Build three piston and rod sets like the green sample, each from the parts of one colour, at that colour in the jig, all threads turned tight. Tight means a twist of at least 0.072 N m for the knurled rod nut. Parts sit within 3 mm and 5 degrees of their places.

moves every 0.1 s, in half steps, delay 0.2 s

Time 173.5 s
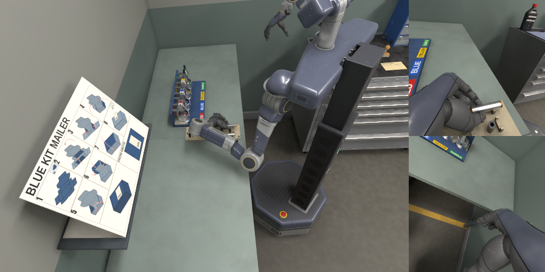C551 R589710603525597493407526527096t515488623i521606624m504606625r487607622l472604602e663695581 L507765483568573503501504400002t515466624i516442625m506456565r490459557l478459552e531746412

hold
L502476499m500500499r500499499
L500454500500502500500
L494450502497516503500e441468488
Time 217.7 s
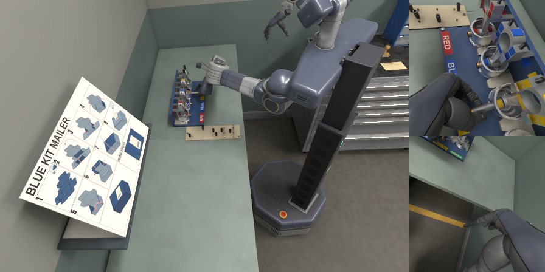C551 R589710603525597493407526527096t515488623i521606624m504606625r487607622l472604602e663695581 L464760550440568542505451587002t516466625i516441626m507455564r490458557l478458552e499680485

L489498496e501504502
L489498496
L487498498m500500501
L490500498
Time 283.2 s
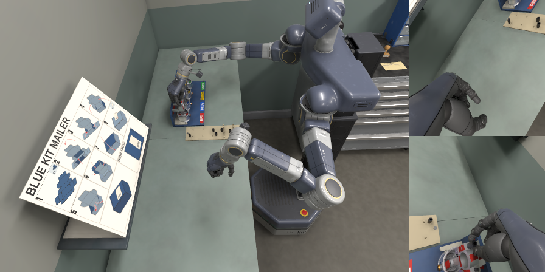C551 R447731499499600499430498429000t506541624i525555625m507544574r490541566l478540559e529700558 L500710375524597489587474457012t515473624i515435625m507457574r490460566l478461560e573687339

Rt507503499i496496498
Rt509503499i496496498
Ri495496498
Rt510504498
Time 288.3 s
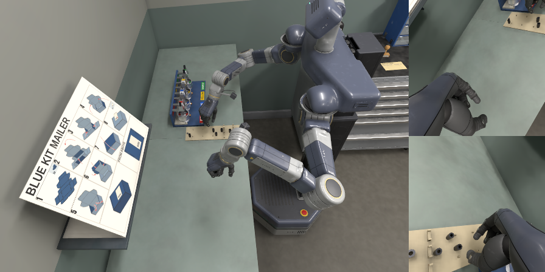C551 R487753478500600500434500425011t515528624i515565625m507544574r490541566l478539559e543718564 L500710375524597489587474457012t515473624i515435625m507457574r490460566l478461560e573687339

R501498502
hold
R501502502
R501514502
R501528502500498500500
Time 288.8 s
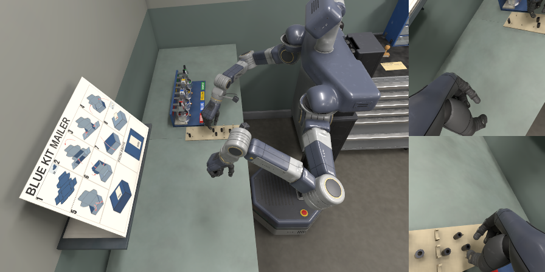C551 R488756477500600500434500425011t515528624i515565625m507544574r490541566l478539559e544720563 L500710375524597489587474457012t515473624i515435625m507457574r490460566l478461560e573687339

R501532502
R501528502
R501514502
hold
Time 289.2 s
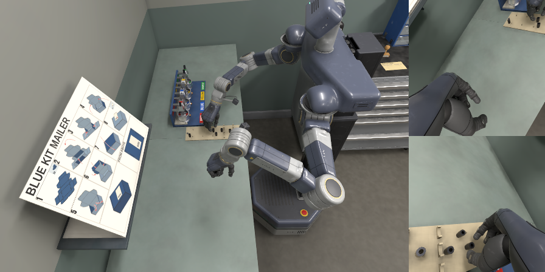C551 R488761477500600500435500424011t515528624i515565625m507544574r490541566l478539559e545722563 L500710375524597489587474457012t515473624i515435625m507457574r490460566l478461560e573687339

hold
R503500500
hold
R504500502498502501500
hold
R501500502500500500500
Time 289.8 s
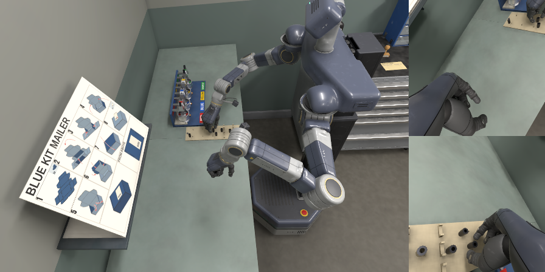C551 R488764477500600500435500424011t515528624i515565625m507544574r490541566l478539559e546723562 L500710375524597489587474457012t515473624i515435625m507457574r490460566l478461560e573687339

hold
R501498502
Rt500504500i500497500
Ri500496500
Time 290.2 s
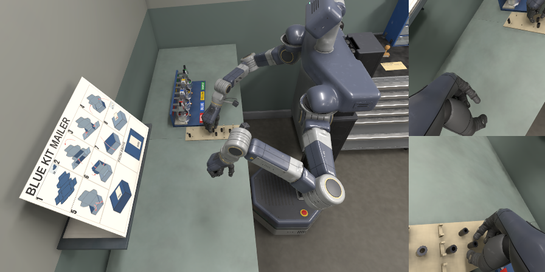C551 R488764477500600500434500425011t515528624i515565625m507544574r490541566l478539559e547724562 L500710375524597489587474457012t515473624i515435625m507457574r490460566l478461560e573687339

Rt500504500
Rt500504500i500496500
Ri500496500
Rt500503500i501496500
Rt500499500i500499500
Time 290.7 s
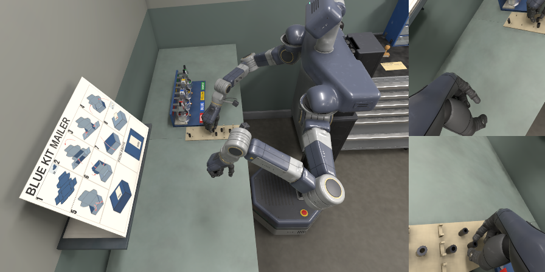C551 R488764477500600500434500425005t515532624i515561625m507544574r490541566l478539559e547724562 L500710375524597489587474457012t515473624i515435625m507457574r490460566l478461560e573687339

Rt501504499i501496499m500500499r500500498l501500499
Rt501505498m500500497r500500497l501500497
Rt501507498i501495498
Rt500506499m500500497r500500497
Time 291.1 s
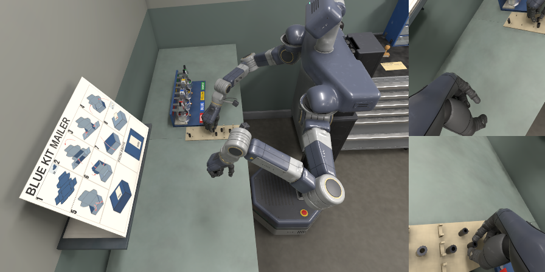C551 R488764477500600500434500425003t515533624i516559625m507544574r490541566l478539559e547724562 L500710375524597489587474457012t515473624i515435625m507457574r490460566l478461560e573687339

Rt500505499m500500497r500500497l500500498
Rm500500497
R503496500m500500497r499500497l500501498
R503476500e490484504
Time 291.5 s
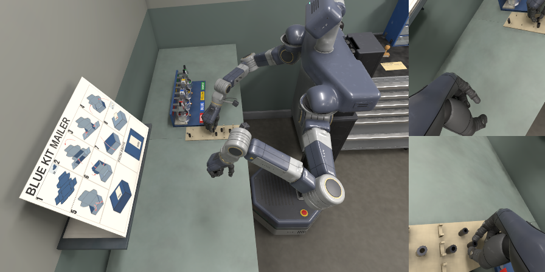C551 R488764477500600500434500425002t515534624i516559625m507544570r491541562l479539556e547724562 L500710375524597489587474457012t515473624i515435625m507457574r490460566l478461560e573687339

R500452503e482472507
R488434513m500500499r500501499l500501499
R471424525500502500500
R450420541
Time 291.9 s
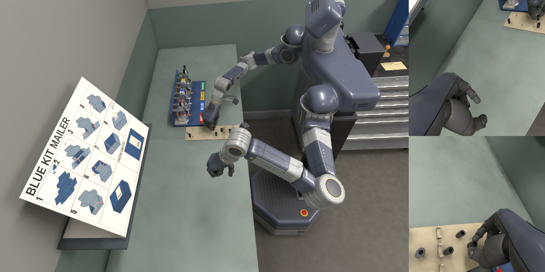C551 R488758477500600500434500425002t515534624i516559625m507544567r490540560l479540554e545720563 L500710375524597489587474457012t515473624i515435625m507457574r490460566l478461560e573687339

R434420555498504501500
R425424563e478450511
R422430566498504501500e477448507
R419438568498504501500
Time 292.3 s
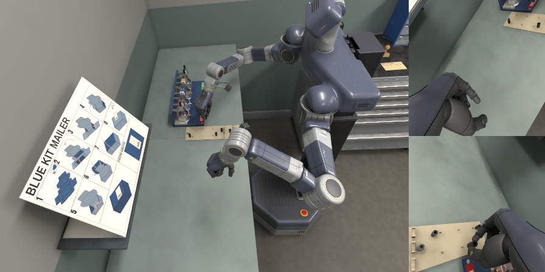C551 R478742485499600500433499426002t515534624i516559625m507544567r490541559l478541553e540711565 L500710375524597489587474457012t515473624i515435625m507457574r490460566l478461560e573687339

R416446568498504501500
R416456568498504501500
R425468563500504503500
R450498543
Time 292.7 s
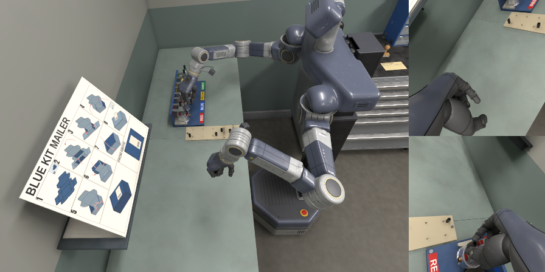C551 R459728500499600499431498428002t515534624i516559625m507544567r490541559l478541553e535701566 L500710375523597489587474457012t515473624i515435625m507457574r490460566l478461560e573687339

R477522523
R494520508
R501508502500502500500e500498500
R503500500
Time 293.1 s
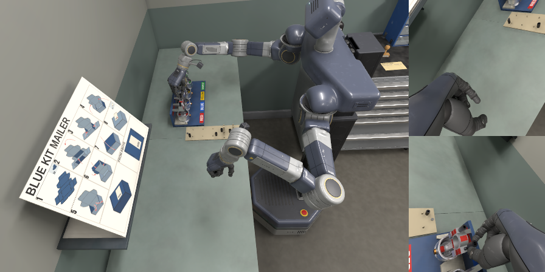C551 R447727509498600498430497429002t515534624i516559625m507544567r490541559l478541553e531699563 L500710375524597489587474457012t515473624i515435625m507457574r490460566l478461560e573687339

hold
hold
R503504500498502501500
R504508502497502503500
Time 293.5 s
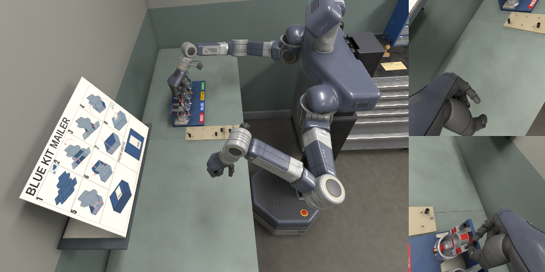C551 R447728509498600498429498429002t515534624i516559625m507544567r490541559l478541553e532698563 L500710375523597489587474457012t515473624i515435625m507457574r490460566l478461560e573687339

R504510502
R503508503
R501508502
R501506502
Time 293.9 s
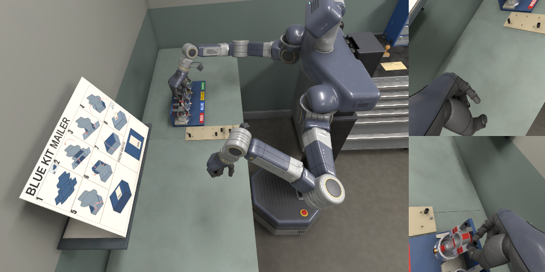C551 R447729509497600497429496430002t515534624i516559625m507544567r490541559l478541553e533700564 L500710375524597489587474457012t515473624i515435625m507457574r490460566l478461560e573687339

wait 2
Rt501504499i500497499
Rt500501500i500499500
Rt500499500i500501500
Rt500497500i500502500
Ri500503500
Rt500498500i500502500
Rt500498500m500500502r500500502l500500502
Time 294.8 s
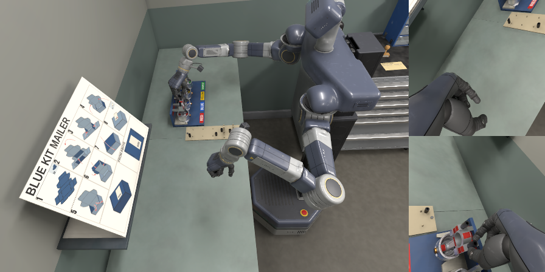C551 R447731510497600497429496430005t515532624i516560625m507544567r490541559l478541553e533701563 L500710375524597489587474457012t515473624i515435625m507457574r490460566l478461560e573687339

Ri499501500r500500503
Ri499501500r500500504
Ri499501500m499500502l500500502
Rr500500502
R503498500503500497500m500500502r500500502l500500502
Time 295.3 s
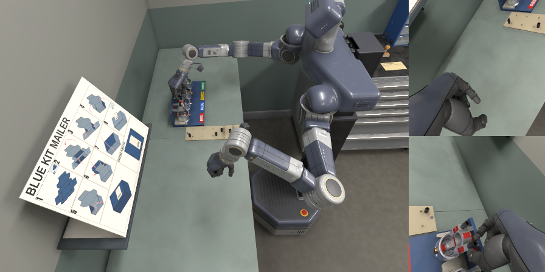C551 R447731510497600497429496430008t515530624i515563625m507544568r490541562l478541555e533701563 L500710375524597489587474457012t515473624i515435625m507457574r490460566l478461560e573687339

R504496499506500495500m500500502
Rm500500502r500500502
Rm500500502r500499501
Rm500500502r500499501l501499501
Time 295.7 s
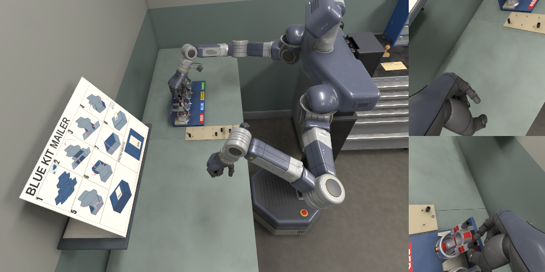C551 R447730509499600500429499430008t515530624i515564625m506543571r490541565l478541558e532700563 L500710375524597489587474457012t515473624i515435625m507457574r490460566l478461560e573687339

Rm500500502
Rt500504500i501496500m500500502l501498502
hold
Rt500504500i500496500
Rt500504500i500496500
R501500502502500499500t500502500i499500500
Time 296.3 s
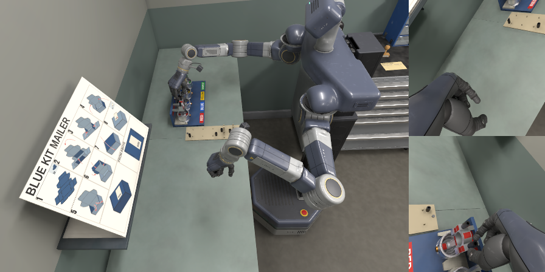C551 R447730509500600500428499430004t515533624i516561625m507543574r490540566l479539560e532699563 L500710375524597489587474457012t515473624i515435625m507457574r490460566l478461560e573687339

Rt500503499i500496499m500500499l500500499
Rt500506498i501493498m500500497r500500497l501500497
hold
Rt500507498i501492498m500500497r500500497
